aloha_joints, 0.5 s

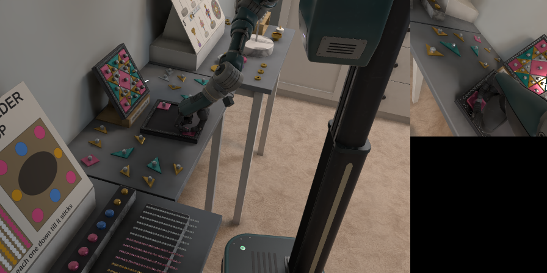R joints 37 49 -95 116 -8 -58 87, 374 -86 815, 5 2 -100, 97 23 5, 2, tips 18 34 106, 19 57 108, 7 44 64, -10 42 57, -22 41 52. Torso joints 828. Base. Camera 333 1042 1640, -1 -80 -60, -100 -5 8
[0.640, 0.862, -1.662, 2.022, -0.142, -1.016, 1.513, 0.02, 0.018, 0.034, 0.106, 0.019, 0.057, 0.108, 0.007, 0.044, 0.064, -0.010, 0.042, 0.057, -0.022, 0.041, 0.052, 0.828, 0.000, 0.000, 0.000]

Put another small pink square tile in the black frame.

[0.641, 0.865, -1.659, 2.028, -0.138, -1.020, 1.509, 0.06, 0.018, 0.030, 0.107, 0.019, 0.060, 0.108, 0.006, 0.045, 0.065, -0.010, 0.042, 0.057, -0.021, 0.041, 0.052, 0.828, 0.000, 0.000, 0.000]
